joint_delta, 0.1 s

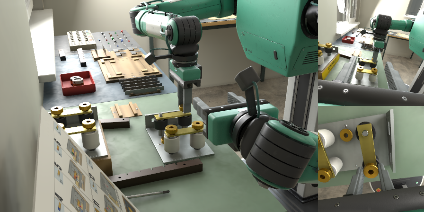R joints 84 -1 -84 90 84 -96 93, 495 145 86, 0 1 -100, -7 -100 -1, 29. L joints 40 46 0 71 134 -110 -63, 569 437 231, -10 -99 -5, -100 10 1, 58. Torso joints 487. Base. Camera 879 964 504, -32 -85 -42, -93 37 -3

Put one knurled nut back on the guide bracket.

R487500510502486489799471 L500500500499500500499500 B500500500
